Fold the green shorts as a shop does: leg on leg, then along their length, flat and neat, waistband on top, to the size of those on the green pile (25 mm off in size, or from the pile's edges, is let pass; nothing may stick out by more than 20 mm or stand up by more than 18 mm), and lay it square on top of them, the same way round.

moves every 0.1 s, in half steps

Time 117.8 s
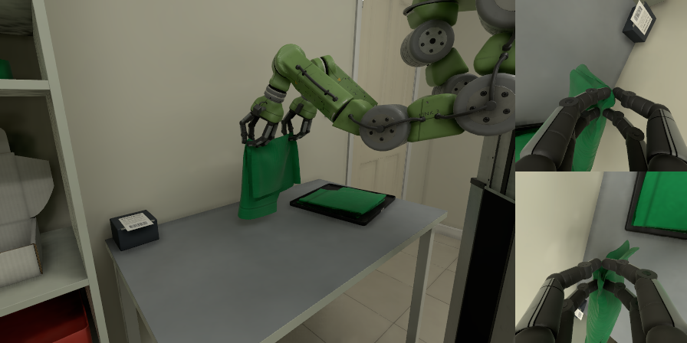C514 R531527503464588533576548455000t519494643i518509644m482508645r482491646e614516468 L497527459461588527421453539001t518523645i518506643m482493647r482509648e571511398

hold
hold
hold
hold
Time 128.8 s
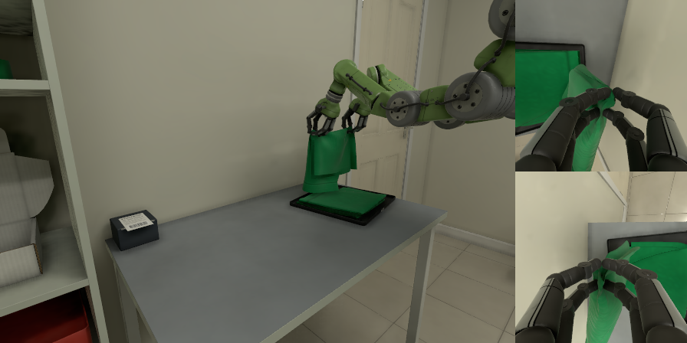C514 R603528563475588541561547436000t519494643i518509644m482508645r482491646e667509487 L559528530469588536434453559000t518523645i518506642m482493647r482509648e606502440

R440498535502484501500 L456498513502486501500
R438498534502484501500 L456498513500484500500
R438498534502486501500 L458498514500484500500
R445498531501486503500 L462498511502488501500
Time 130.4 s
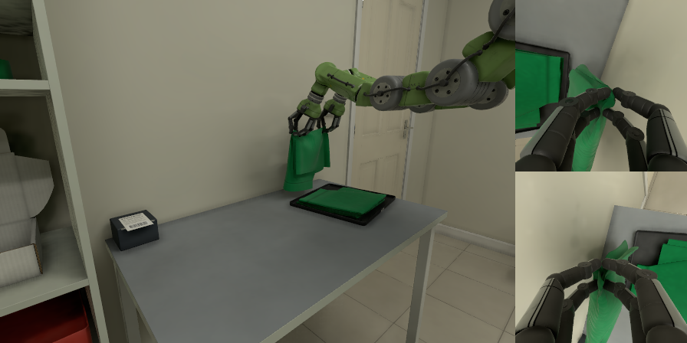C514 R579528577467588535572547449000t519494643i518509644m482508645r482491646e651496502 L542528536463588529424453545000t518523645i518506642m482493648r482509648e597492449

hold
hold
hold
hold
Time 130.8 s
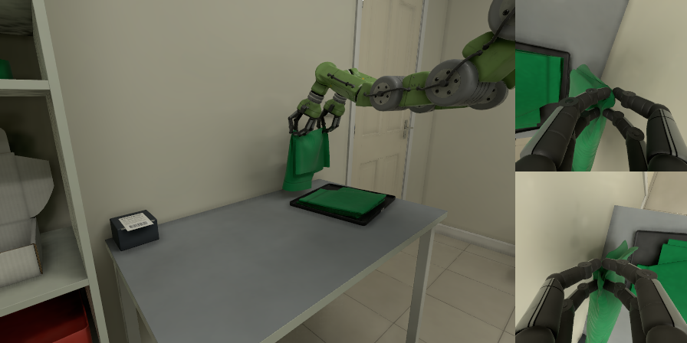C514 R579528577467588535572547449000t519494643i518509644m482508645r482491646e651496502 L542528536463588529424453545000t518523645i518506642m482493648r482509648e598492449

hold
hold
hold
hold
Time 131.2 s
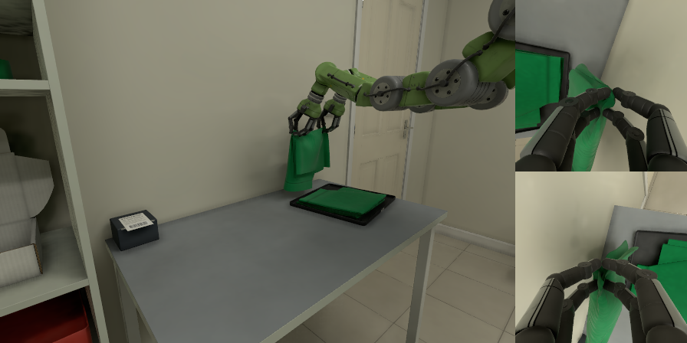C514 R579528577467588535572547449000t519494643i518509644m482508645r482491646e651496502 L542528536463588529424453545000t518523645i518506642m482493648r482509648e598492449

hold
hold
hold
hold
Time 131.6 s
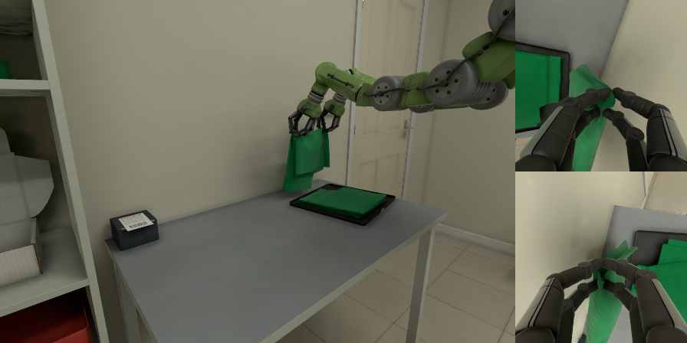C514 R579528577467588535572547449000t519494643i518509644m482508645r482491646e651496502 L542528536463588529424453545000t518523645i518506642m482493648r482509648e598492449

hold
hold
hold
hold
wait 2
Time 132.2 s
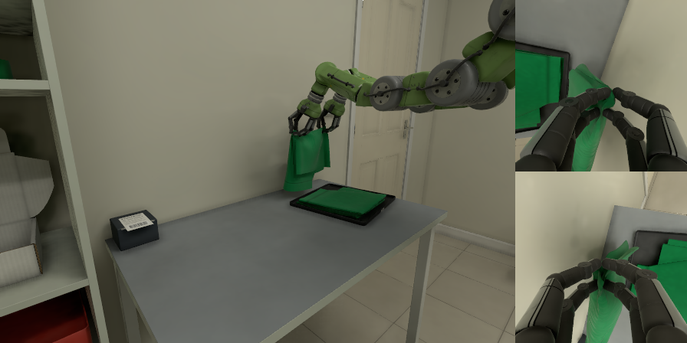C514 R579528577467588535572547449000t519494643i518509644m482508645r482491646e651496502 L542528536463588529424453545000t518523645i518506642m482493648r482509648e598492449

hold
hold
hold
hold
hold
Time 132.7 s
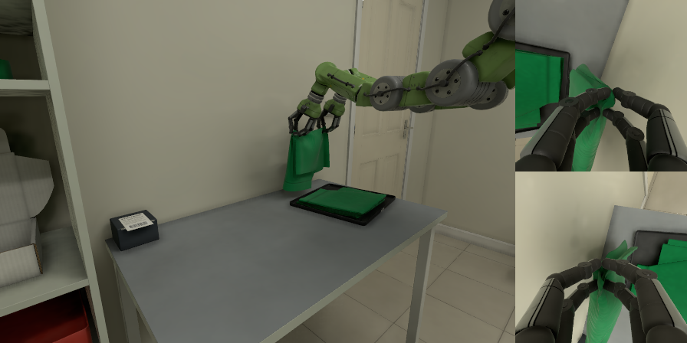C514 R579528577467588535572547449000t519494643i518509644m482508645r482491646e651496502 L542528536463588529424453545000t518523645i518506642m482493648r482509648e598492449

R506500494 L505500492
R511504490 L509506489500498500500
R516508486 L514510485
R518512483 L519512481
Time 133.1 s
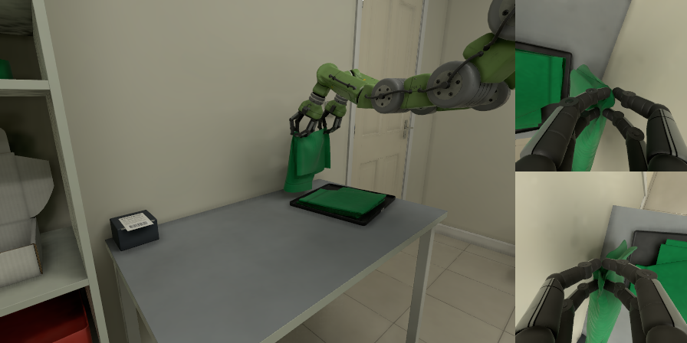C514 R580530576467588535572547449000t519494643i518509644m482508645r482491646e653498501 L543530535463588529424453545000t518523645i518506642m482493648r482509648e599494448

R522518481500498500500 L521520478
R524522477 L522524476
R524528477 L524528477
R522528481499500497500 L522528481499500497500
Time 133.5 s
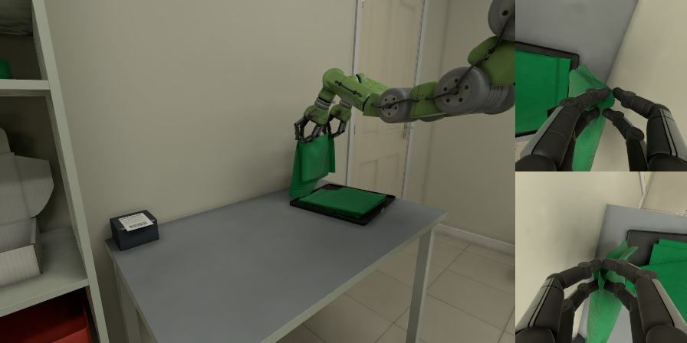C514 R585534573467588535572547450000t519494643i518509644m482508645r482491646e657504497 L548534531463588529424453545000t518523645i518506642m482493648r482509648e602501444

R519530481 L520530480
R519530481 L518530479
R521530478 L518530479
R521528478 L521530478
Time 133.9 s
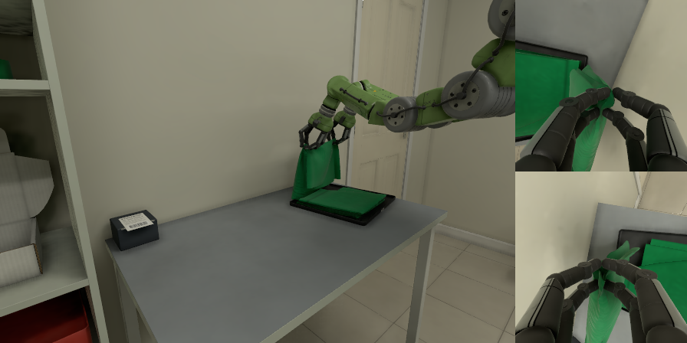C514 R589541569468588534573546450000t519494643i518509644m482508645r482491646e661510493 L552541527464589529423454545000t518523645i518506642m482493648r482509648e605507440

R522530476498500499500 L522530476498498499500
R524530477 L522530476
R523530479 L523530479
R523530479 L523530479
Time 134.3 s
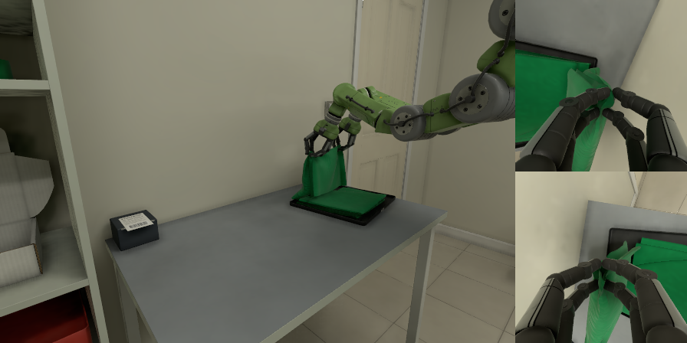C514 R594549564468589534573546449000t519494643i518509644m482508645r482491646e666515489 L557549522464589528423455545000t518523645i518506642m482493648r482509648e608512435

R523528479 L521528478498500499500
R522526476499500497500 L522528476
R522526476 L522528476
R523526479 L522528476
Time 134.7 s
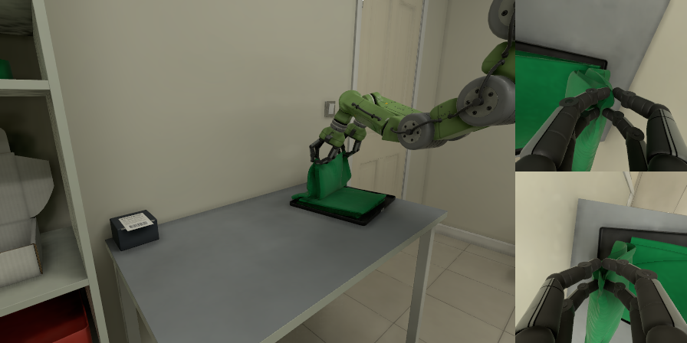C514 R599556559469589533574545449000t519494643i518509644m482508645r482491646e670520484 L562556518465589527422456545000t518523645i518506642m482493648r482509648e611517430

R524528477 L524526477
R524528477 L524526477498500499500
R524526477498500499500 L522526476
R524524477 L522526476
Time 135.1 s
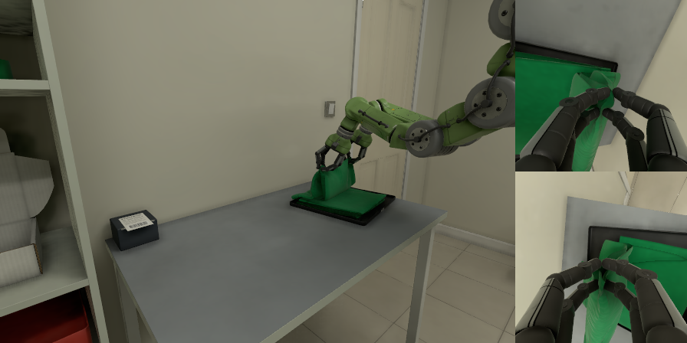C514 R604562555469589533574544449000t519494643i518509644m482508645r482491646e675524479 L567562513465590527422456545000t518523645i518506642m482493648r482509648e614522425

R522520481 L520522480
R518518483 L518518483
R513512487 L513512487
R510508492 L509510489
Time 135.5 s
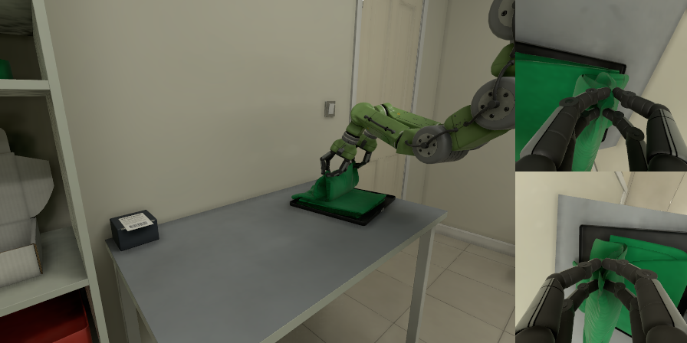C514 R608566551469589532574544449000t519494643i518509644m482508645r482491646e679526475 L571566510465590527422456545000t518523645i518506642m482493648r482509648e616525421

R505502496
R502500497
hold
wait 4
L501500498
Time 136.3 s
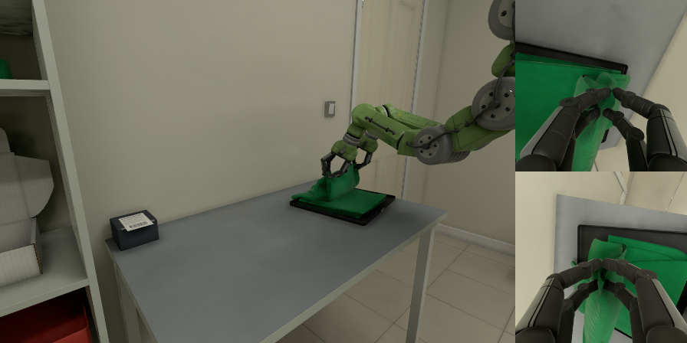C514 R609567551469589532574544449000t519494643i518509644m482508645r482491646e679526475 L572567510465590527422456545000t518523645i518506642m482493648r482509648e617525420

hold
hold
hold
R503502495 L503500495
R507506493 L505504492499500497500
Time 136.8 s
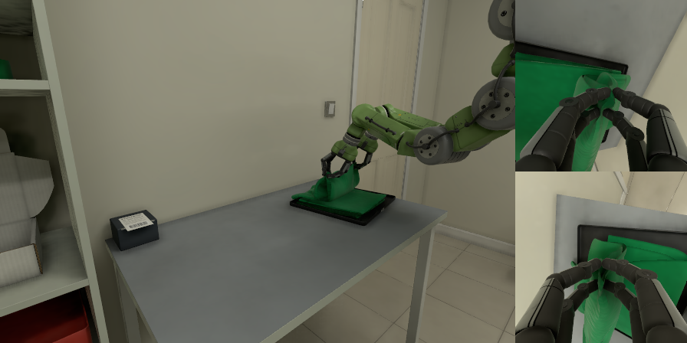C514 R609567551469589532574544449000t519494643i518509644m482508645r482491646e679526475 L572567510465590527422456545000t518523645i518506642m482493648r482509648e617525420

R510508488499500497500 L510510488
R514512485 L514514485
R515516484 L516518482
R519520481500502500500 L519518481498502499500
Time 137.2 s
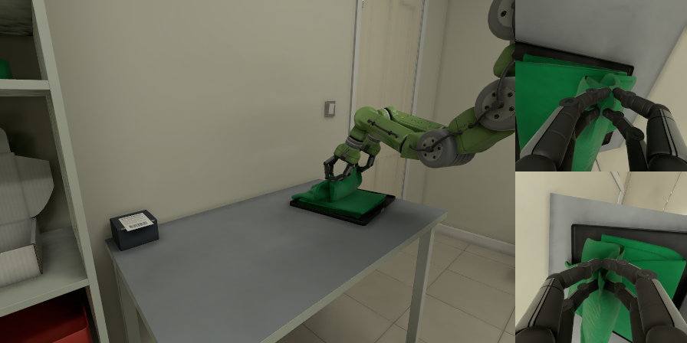C514 R611570548470590532574543448000t519494643i518509644m482508645r482491646e681528472 L574571507466590526422458546000t518523645i518506642m482493648r482509648e618527417

R521522478498502499500 L521522478
R521522478 L521522478
R520520480 L521522478
R521522478499500497500 L520520480498500499500
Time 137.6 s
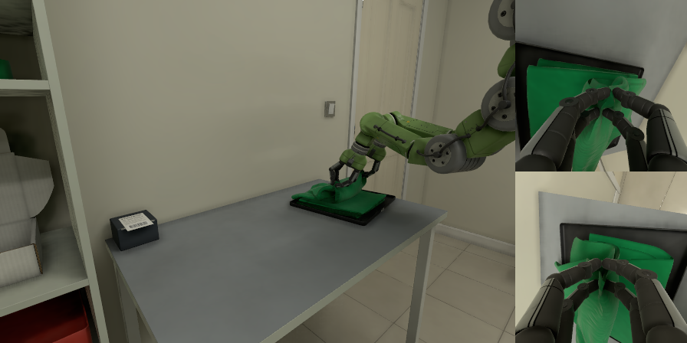C514 R616576544471590532574542447000t519494643i518509644m482508645r482491646e686530468 L579576503467591526422458547000t518523645i518506642m482493648r482509648e620529413

R521522478 L521520478
R521522478 L521520478
R524520477 L521522478
R524520477 L521522478
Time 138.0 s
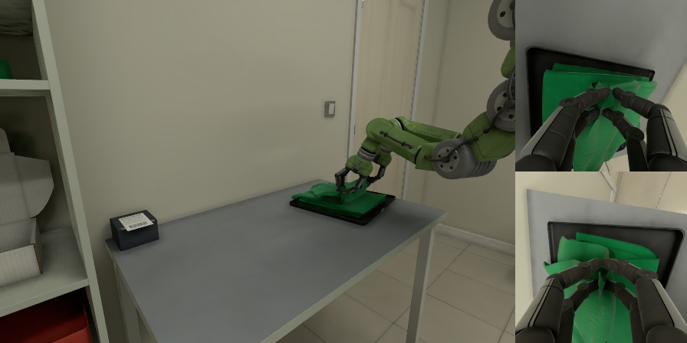C514 R621581540472591531574541447000t519494643i518509644m482508645r482491646e690531463 L584581498468591525422459547000t518523645i518506643m482493648r482509648e622531408

R521520478 L521520478498500499500
R521520478498500499500 L522520476
R519518481 L519518481
R517516485 L515516484
